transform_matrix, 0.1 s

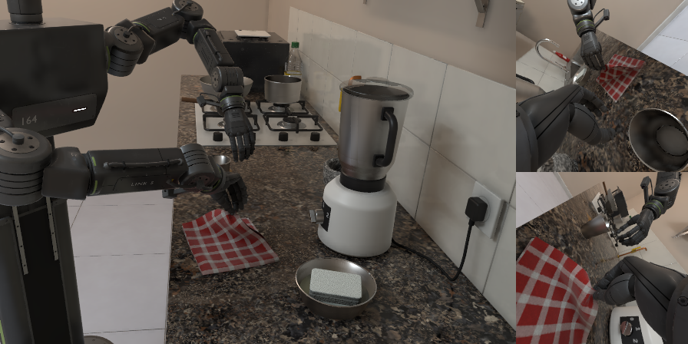R 462 192 83, 25 35 -91, -51 84 18, 0, tips 12 34 105, 18 44 106, 4 40 105, -11 38 102, -23 40 91. L 335 361 130, 9 10 -99, -77 64 0, 30, tips 13 -18 104, 18 -60 105, 4 -61 105, -10 -61 102, -24 -63 92. Camera 1042 -517 569, -54 74 -40, 80 60 5
right matrix: -0.825 -0.508 0.247 0.462 -0.415 0.842 0.345 0.192 -0.383 0.182 -0.905 0.083; gripper: 0.000; thumb: 0.012 0.034 0.105; index: 0.018 0.044 0.106; middle: 0.004 0.040 0.105; ring: -0.011 0.038 0.102; little: -0.023 0.040 0.091
left matrix: -0.634 -0.768 0.089 0.335 -0.762 0.640 0.100 0.361 -0.134 -0.005 -0.991 0.130; gripper: 0.030; thumb: 0.013 -0.018 0.104; index: 0.018 -0.060 0.105; middle: 0.004 -0.061 0.105; ring: -0.010 -0.061 0.102; little: -0.024 -0.063 0.092

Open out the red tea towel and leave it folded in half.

right matrix: -0.910 -0.341 0.237 0.466 -0.274 0.922 0.274 0.156 -0.312 0.184 -0.932 0.085; thumb: 0.017 0.071 0.083; index: 0.016 0.021 0.094; middle: 0.004 0.030 0.099; little: -0.023 0.041 0.091
left matrix: -0.634 -0.768 0.089 0.335 -0.762 0.640 0.101 0.361 -0.134 -0.004 -0.991 0.130; little: -0.023 -0.063 0.092
